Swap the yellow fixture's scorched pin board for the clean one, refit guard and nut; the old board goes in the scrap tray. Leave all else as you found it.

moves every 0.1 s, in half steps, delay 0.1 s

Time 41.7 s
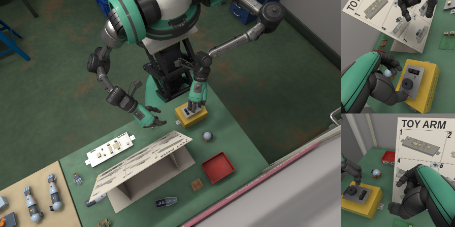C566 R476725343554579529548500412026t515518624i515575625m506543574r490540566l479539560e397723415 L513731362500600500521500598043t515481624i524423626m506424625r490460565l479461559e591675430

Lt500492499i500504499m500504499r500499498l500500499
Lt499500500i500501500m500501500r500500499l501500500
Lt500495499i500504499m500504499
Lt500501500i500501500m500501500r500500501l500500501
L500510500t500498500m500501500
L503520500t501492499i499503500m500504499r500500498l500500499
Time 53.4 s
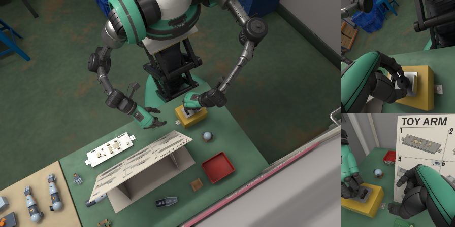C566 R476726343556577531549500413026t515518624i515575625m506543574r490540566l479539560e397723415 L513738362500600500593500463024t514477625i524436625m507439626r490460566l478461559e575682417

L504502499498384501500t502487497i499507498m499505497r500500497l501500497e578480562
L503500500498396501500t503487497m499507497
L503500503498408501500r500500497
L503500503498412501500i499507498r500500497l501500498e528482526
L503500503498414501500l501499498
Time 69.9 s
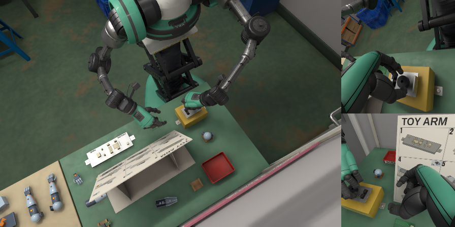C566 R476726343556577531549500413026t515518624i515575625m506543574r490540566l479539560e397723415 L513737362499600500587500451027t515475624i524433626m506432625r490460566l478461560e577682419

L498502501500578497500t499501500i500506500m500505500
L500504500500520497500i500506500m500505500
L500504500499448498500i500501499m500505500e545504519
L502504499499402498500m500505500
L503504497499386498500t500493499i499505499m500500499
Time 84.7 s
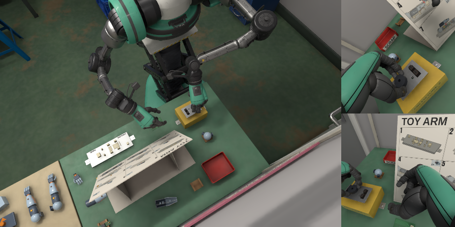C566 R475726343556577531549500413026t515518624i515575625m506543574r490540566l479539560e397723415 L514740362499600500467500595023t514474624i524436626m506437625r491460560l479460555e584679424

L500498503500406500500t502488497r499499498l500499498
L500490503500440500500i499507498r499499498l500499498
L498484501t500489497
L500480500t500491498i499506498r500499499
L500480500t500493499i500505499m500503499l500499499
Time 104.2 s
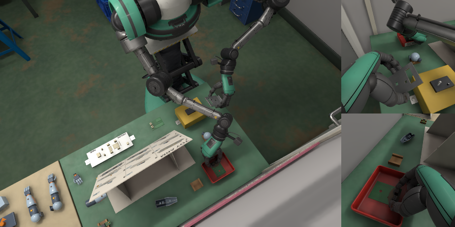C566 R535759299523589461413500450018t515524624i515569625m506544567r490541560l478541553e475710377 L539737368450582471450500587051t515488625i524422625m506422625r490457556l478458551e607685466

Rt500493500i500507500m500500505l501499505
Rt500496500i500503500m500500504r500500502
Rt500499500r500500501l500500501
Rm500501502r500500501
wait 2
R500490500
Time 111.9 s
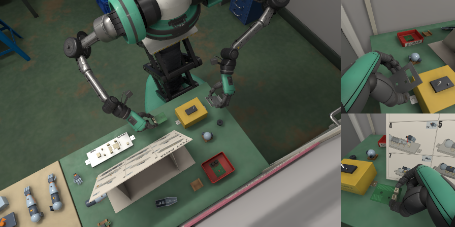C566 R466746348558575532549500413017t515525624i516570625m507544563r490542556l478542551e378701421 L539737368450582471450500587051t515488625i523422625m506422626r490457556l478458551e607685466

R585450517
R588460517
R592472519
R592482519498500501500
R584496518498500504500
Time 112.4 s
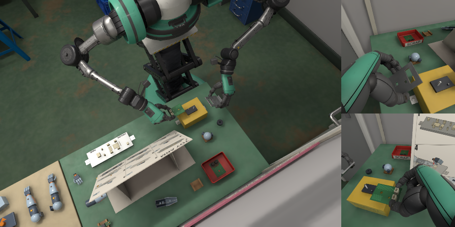C566 R488735353559574533549500413018t515525624i516570625m506545563r490542556l478542551e379699407 L539737368450582471450500587051t515488625i523422625m506422626r490457556l478458551e607685466

R567508517498500504500
R546514514500500503500
R526516509500498503500
R510510505
hold
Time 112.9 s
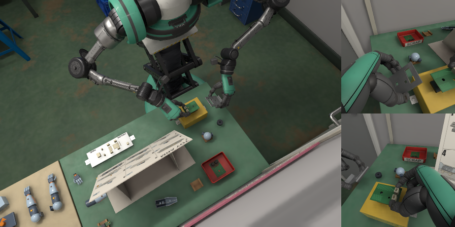C566 R504737357556576532550500413018t515525624i516570625m506545563r490542556l478542551e387706397 L539737368450582471450500587051t515488625i523422625m506422626r490457556l478458551e607685466

hold
hold
R500502500500502500500
R500506500
R500508503
R500510503
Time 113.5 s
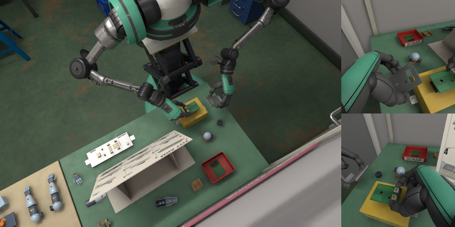C566 R504738357556577532549500413018t515525624i516570625m506545563r490542556l478542551e387707398 L539737368450582471450500587051t515488625i523422625m506422626r490457556l478458551e607685466

R500510500
R500508500
Lt500484498i500508499m500508498
hold
hold
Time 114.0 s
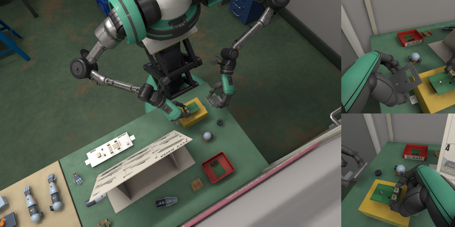C566 R504740357556576532549500413018t515525624i516570625m506545563r490542556l478542551e387708398 L539737368450582471450500587051t515488625i523422625m506422626r490457556l478458551e607685466

R500504500
R500508500500502500500
R500510500
R500510500
R499510498
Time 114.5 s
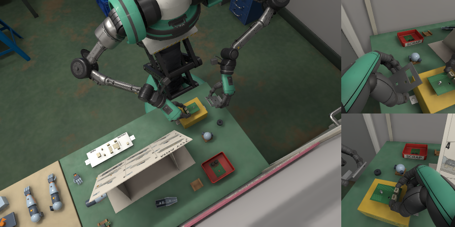C566 R504741357556576532548500413018t515525624i516570625m506545563r490542556l478542551e388708399 L539737368450582471450500587051t514488625i524422625m506422626r490457556l478458551e607685466

R500510500
Rt501509498i501490498m500499503r500500502l500499501
Rt500500499i500499499m500498507r500499506l501498506
Rt500494500i499505500m500499507r500497506l501498505
Rt500493500i499506500m500500506r500498507l501499507
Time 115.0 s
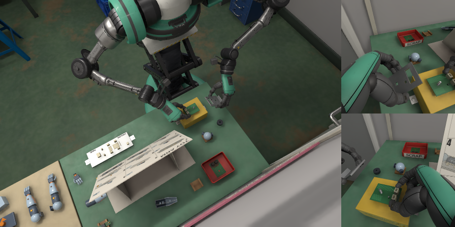C566 R504743357556576531548500413017t515524624i516570625m506544566r490542558l478540553e388709400 L539737368450582471450500587051t514488625i524422625m506422626r490457556l478458551e607685466

Rm500500506
Rr500501503l500500502
Rr500500502l500500501
Rt500501500
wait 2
R496492498 L497498500500500497500
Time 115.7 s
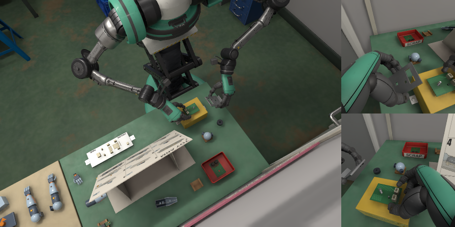C566 R504743357556576532548500413026t515519624i515576625m506543574r490540566l479539559e388709400 L539737368450582471450500587051t514488625i524422625m506422626r490457556l478458551e607685466

R492482496 L496498498502500493500t502484498
R485466492t500499500 L489496496507500486500
R473454486 L478496495510500481500
R451450476 L458494488513500476500
R433452467 L439492481515500471500e461492394
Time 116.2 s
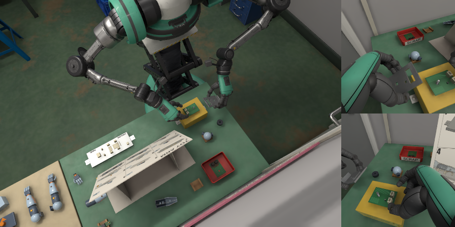C566 R499735355556577531548500413026t515518624i515576625m506543574r490540566l479539559e385704398 L536737367459588476450501587051t515488625i524422625m506422626r490457556l478458551e606684460

R422460461499498498500 L424490478517500467500e442490376
R421468459 L417490479517500467500e424490373
R428476464 L419496479517498467500e415492383
R441482471 L431500480515498469500e409490401
R460490481 L449504486514500473500e424490428
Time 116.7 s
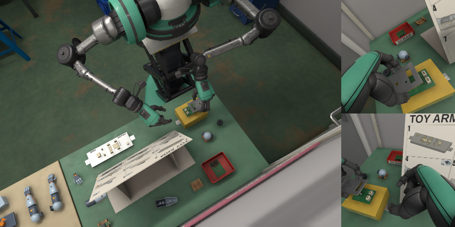C566 R480727345556576532549500413026t515518624i515576625m506543574r490540566l479539559e377695405 L518736362486599491450501586051t515488625i524422625m506422626r490457556l478458551e590683430

R475494489 L468506493510500478500
L485506497508500485500
R499498498 L495504497505500490500
L499502498
hold
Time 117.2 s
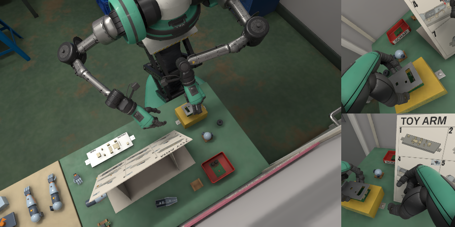C566 R476726343556576532549500413026t515518624i515576625m506543574r490540566l479539559e377696408 L512738360501600499450501587051t515488625i524422625m506422626r490457556l478458551e576681418

hold
L499502498500502500500
L499508498502502499500
L499510498
L500510500
L500510500
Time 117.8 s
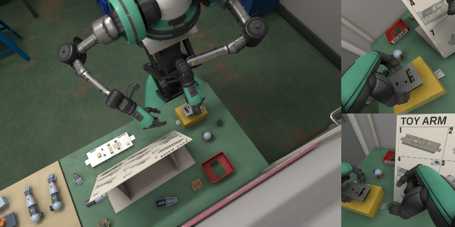C566 R476726343556576532549500413026t515518624i515576625m506543574r490540566l479539559e377696408 L511739360502600500451501587051t515488625i524422625m506422626r490457556l478458551e575682418

L500510500
L500512500
L500512500
L498512501
L498512501t500488499i499506500m500506499
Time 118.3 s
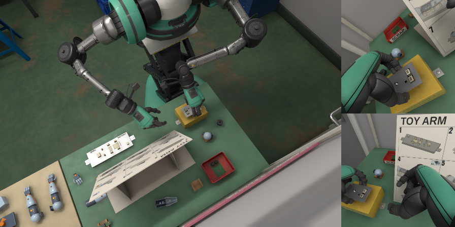C566 R476726343556576532549500413026t515518624i515576625m506543574r490540566l479539559e377696408 L511743360502600500451501587051t515488625i524422625m506422626r490457556l478458551e575683418

Lt500496500i500502500m500502500
L500502500t500501500i500499500m500499500
Lt500501500i500499500m500499500
Lt500502500i500498500m500498500
Lt500502500i500498500m500498500
Lt500505500i500494500m500493500r500501501l500501501
Lt500504500i500494500r500501502
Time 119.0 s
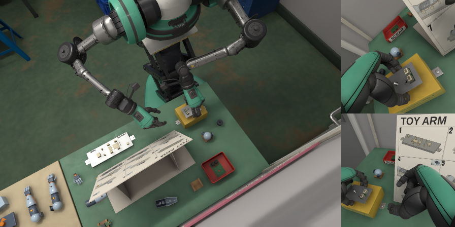C566 R476726343556576532549500413026t515518624i515576625m506543574r490540566l479539559e377696408 L511744360502600500451501587056t515491625i524419626m506420626r490457556l478458551e575684418

Lt500502500r500501505l501502505
Lr500501504l500501503
Lt500499500r500501507l501501506
hold
Lr500501505l501501504
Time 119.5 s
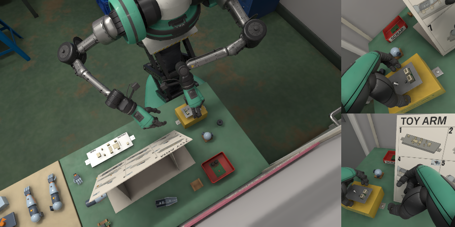C566 R476726343556576532549500413026t515518624i515576625m506543574r490540566l479539559e377696408 L511744360502600500451501587065t515494625i524413626m506413626r490459561l478460555e575684418

Ll500500502
Ll500500501
L501498502
L501490502
L503480500t500498500i500502500m500503500
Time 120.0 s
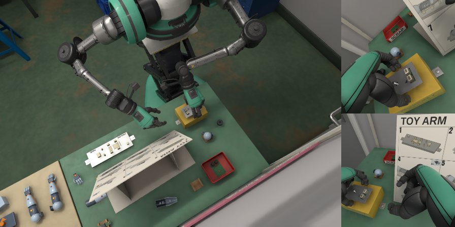C566 R476726343556576532549500413026t515518624i515576625m506543574r490540566l479539559e377696408 L512744360502600500451501587065t515493625i524413626m506413626r490460566l479461560e575684418

L510466499500498497500t500493500i500508500m500505500e506478498
L525456495502492496500t500490500i500510500m500505500
L554462486503486497500i500504500m500506500
L580480480503480497500t500497500i500504500m500506500
L595500473502478499500t500501500i500502500m500501500
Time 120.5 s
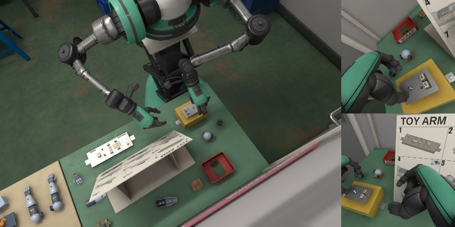C566 R476726343556576532549500413026t515518624i515576625m506543574r490540566l479539559e377696408 L519735358503600501445501583048t515484625i524422626m506420626r490460566l479461560e578680419

L595518470500478500500t500496499i500505499m500503499r500500499l500500499e532498525
L586536469498478501500t500499500i500501500r499500500l500501500e524506522
L578548471497478503500t500496500i500502500m500504499l500501500e515516518
L559554477497480503500t500501500i500498500m500501500l500500501e509524514
L541552484497484503500i500499500e501524507
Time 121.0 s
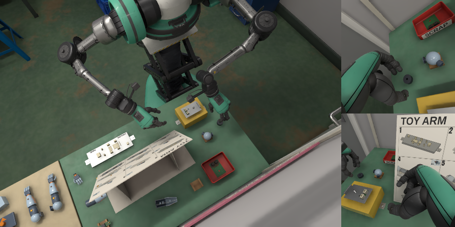C566 R476726343556576532549500413026t515518624i515576625m506543574r490540566l479539559e377696408 L542743351502600502429500570042t515482625i524425625m506425625r490460566l479461559e585681425

L524540491497488503500t500501500m500499500
L512524495m500499500
L504510499497496500500
hold
hold
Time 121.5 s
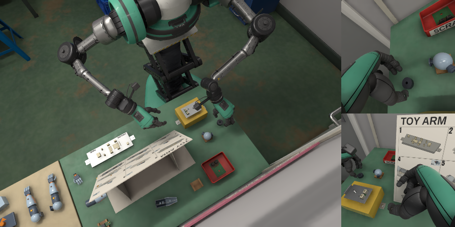C566 R476726343556576532549500413026t515518624i515576625m506543574r490540566l479539559e377696408 L547751349501600500424501565044t515483624i524424625m506424625r490460566l478461560e585685426

hold
L500508500t500498500i500501500
L500518500t500494500i500503500m500502500r500499499l501500499
L498528501501500502500t500498500i500502500r501500500
L499532498t500497500
L500528500t500501500i500501500m500502500
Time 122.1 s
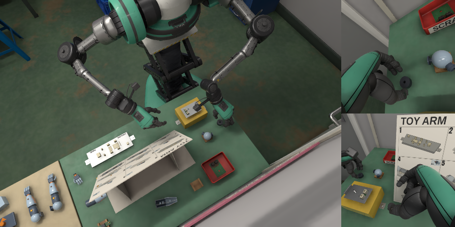C566 R476726343556576532549500413026t515518624i515576625m506543574r490540566l479539559e377696408 L547755349500600500424500565039t515479625i524426625m506425625r490460566l479461559e584687426

L500522500
hold
hold
hold
Lt500495500i500505500m500504500
hold
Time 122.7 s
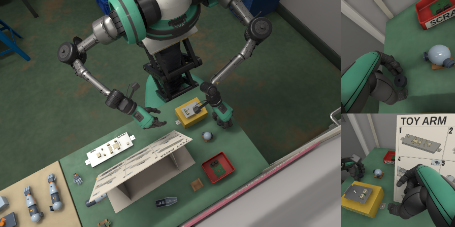C566 R476726343556576532549500413026t515518624i515576625m506543574r490540566l479539559e377696408 L547759349500600500424500565038t515480625i524427625m506427625r491460566l479461559e583689426

Lt500495500i500505500m500505500
Lt500495500i500505500m500504500
Lt500495500i500505500m500504500
Lt500495500i500505500m500504500
Lt500500499i500500499m500505500
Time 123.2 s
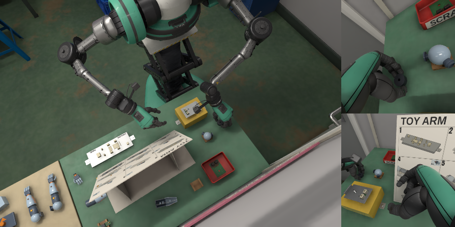C566 R476726343556576532549500413026t515518624i515576625m506543574r490540566l479539559e377696408 L547759349500600500424500565025t515474625i524434626m506433625r491460566l479461559e583689426

Lt500496499i500502499m500501500
Lt501491498i499504499m500501499r499499498l500500499
Lt501487497i499506499m500502498r500500497l500500497
Lt501490498i499505499
Lr500500497
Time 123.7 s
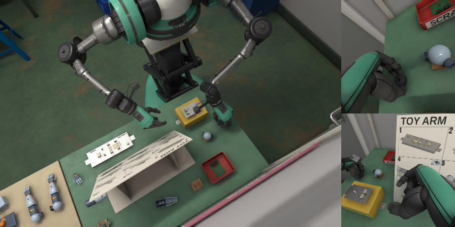C566 R476726343556576532549500413026t515518624i515576625m506543574r490540566l479539559e377696408 L547759349500600500424500565023t515472624i524434626m506434625r490460564l479461558e583689426

Li499506499m500504499r500500497l501499498
Ll501499498
Lr500500497l501499498
L500496500l500500498
L498488501t501490498r500500497l500500498
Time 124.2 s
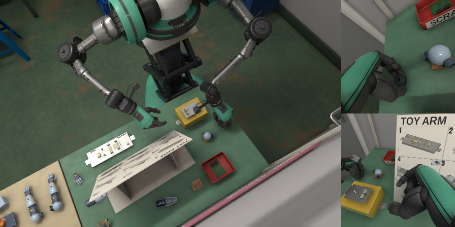C566 R476726343556576532549500413026t515518624i515576625m506543574r490540566l479539559e377696408 L547759349500600500424500564023t515472624i524435626m506435625r491460560l479460554e583689426

L498474504i499506498r500499497l500500498e508484501
L494458508500502500500l500499498e511476501
L485448513r499499499e511476501
L474442519500500503500t501489497r499499499e507478499
L463442521m500504498l500499499
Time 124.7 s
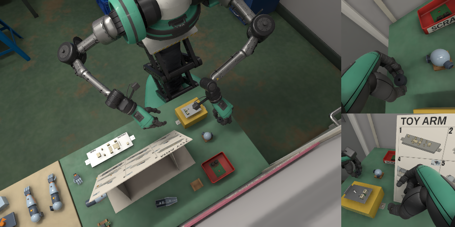C566 R476726343556576532549500413026t515518624i515576625m506543574r490540566l479539559e377696408 L545751350500600500424500565023t515472625i524435625m506435625r490459557l479459551e585685426

L454446520t501488497i499507498m500505498r500498499
L447452521
L441460521
L437468522
L433476523e467494473
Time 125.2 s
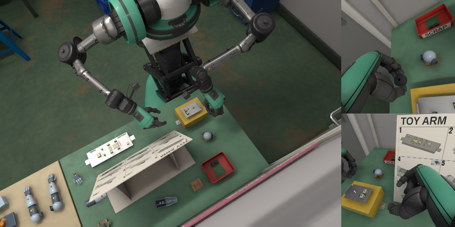C566 R476726343556576532549500413026t515518624i515576625m506543574r490540566l479539559e377696408 L533738356499600500424499565022t515472624i524435625m506435625r490457556l478458551e582682423

L436484523
L437494522502500499500
L449504520
L465508514
L484508509
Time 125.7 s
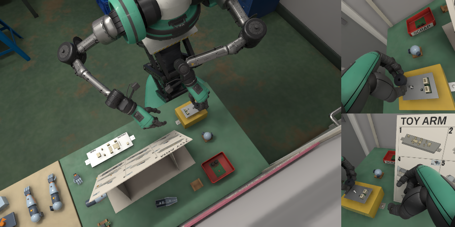C566 R476726343556576532549500413026t515518624i515576625m506543574r490540566l479539559e377696408 L516735361499600500424499565022t515472624i524435625m506435625r490457556l478458551e573683417

L494504502500500500500
hold
hold
L500502500
L498506501497500500500
L498508501
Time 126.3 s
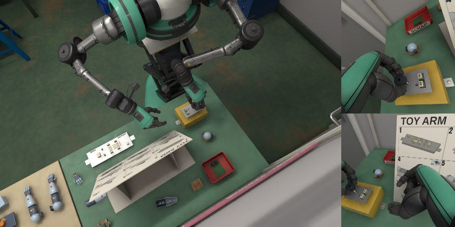C566 R476726343556576532549500413026t515518624i515576625m506543574r490540566l479539559e377696408 L514736362500600500424499565022t515472624i524435625m506435625r490457556l478458551e571684416

L497510500
L499510498
L500508500
hold
L501502502
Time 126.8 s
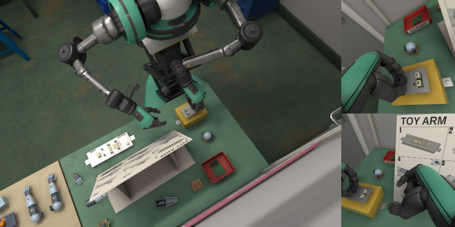C566 R476726343556576532549500413026t515518624i515576625m506543574r490540566l479539559e377696408 L514739362500600499424500565022t515472624i524435625m506435625r490457556l478458551e571685416

hold
hold
L500504500
L500508500500506500500
L500506500500540500500e532482513
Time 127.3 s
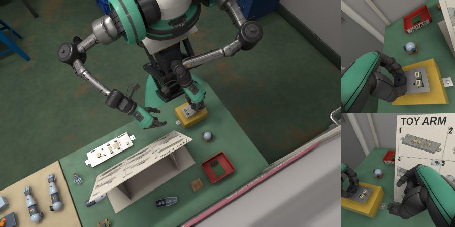C566 R476726343556576532549500413026t515518624i515576625m506543574r490540566l479539559e377696408 L514739362500600499424500565022t515472624i524435625m506435625r490457556l478458551e571685416

L503504500502576499500
L503504500502596499500
R500500500 L503504503503600500500e575466549
L503504503503600500500
L503504503501594502500
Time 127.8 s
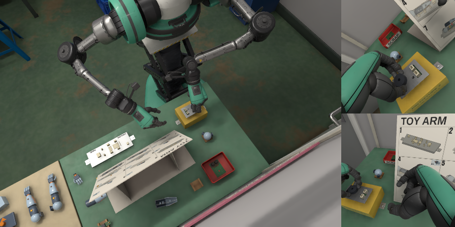C566 R476726343556576532549500413026t515518624i515576625m506543574r490540566l479539559e377696408 L514740362500600500477500597022t516472624i524435625m506435624r490457556l478458551e584679424

L501504502500562503500
hold
L500504503500504500500
hold
hold
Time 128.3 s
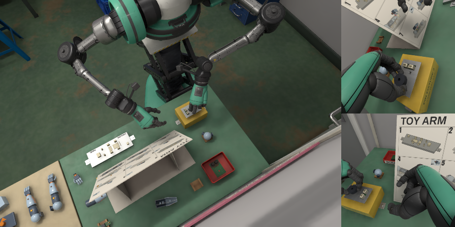C566 R476726343556576532549500413026t515518624i515576625m506543574r490540566l479539559e377696408 L514740362499600499521501598022t516472624i524434625m506435624r490457556l478458551e592675430

L499500498502500499500t500492498i499506499m500503499
L499496496t500497500i500502500m500501500e496486493
L499488496t500501500i500499500m500499500e498484494
L499484498500494500500i500498500m500498500
L499486498500464500500t500501500i500497500m500497500
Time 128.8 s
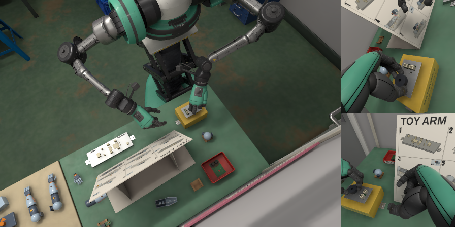C566 R476726343556576532549500413026t515518624i515576625m506543574r490540566l479539559e377696408 L514739362500600500521500598024t516474625i524434626m506435625r490457556l478458551e591673429

L500492500500432500500t500501500i500497500m500497500
L498496501499416498500t501502500e451520458
L498498501499412498500t500497500i500504500m500502501r500503510l501503509
L498500501499410498500i500505500m500504501
L500502500499412498500t499498500i500506500e432528460
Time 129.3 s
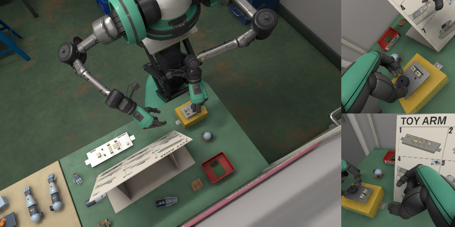C566 R476726343556576532549500413026t515518624i515576625m506543574r490540566l479539559e377696408 L514737362500600500466500594029t516476625i524432626m506432625r490458558l479459552e583677422

L498502501497422500500t500499499i500506500m500505500
L500504503499446498500i500501500m500506500
L500504500502510499500t501497499i500502499m500501499
L500504500503574500500t501492499i499503499m500503498e556470526
L501504502503608500500t500488498i499506499m500504498r500499498l500500498
